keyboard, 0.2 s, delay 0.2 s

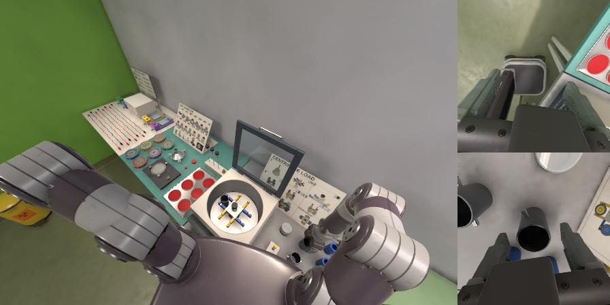R 406 882 198, -1 100 -1, 30 1 95, 75. L -425 672 202, -1 100 0, 43 0 90, 94. Base. Camera 1739, 0 73 68, 100 0 0

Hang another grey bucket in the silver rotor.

R> d1 f1
